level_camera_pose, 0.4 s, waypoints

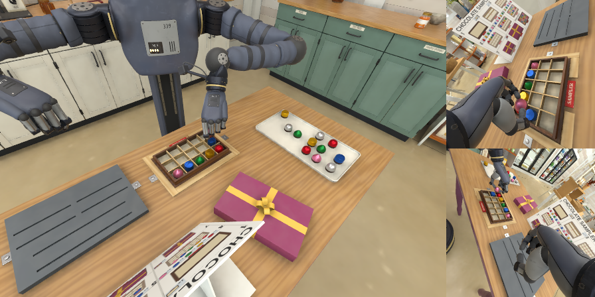R -372 336 364, 0 100 0, 98 0 -19, 0, tips 17 35 107, 18 58 108, 7 43 74, -10 40 66, -21 39 60. L -26 459 507, 0 100 1, 7 -1 100, 13, tips 17 -27 107, 18 -66 108, 7 -44 67, -10 -41 60, -22 -40 55. Base. Camera 515, 3 72 69, 100 -4 0
R407584341500600500598500481000t500500500i500500500m500500500r500500500l500500500 L494615377500600501507499600013t500500500i500500500m500500500r500500500l500500500 B500500500

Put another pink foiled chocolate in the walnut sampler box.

Rm500501500r500500499l500501499 L487620373500600500506500600011t500499499i500504499l500501500
